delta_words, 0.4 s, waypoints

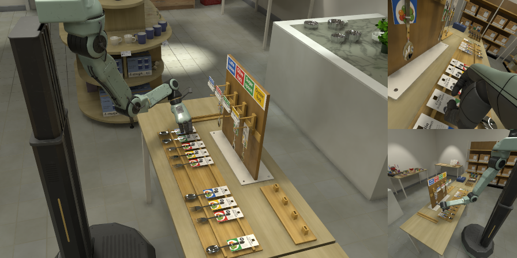R -1 1143 1697, 23 97 6, 26 -1 -96, 2, tips 22 41 129, 24 72 131, 8 52 89, -13 48 80. Base. Camera 1201, 1 55 83, 100 -2 0

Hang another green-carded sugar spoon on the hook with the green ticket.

R left 31 down 12 near 16 tipnear 4 cw 1 tipleft 12t500500500i500500500m500500499r500500500 B500500500
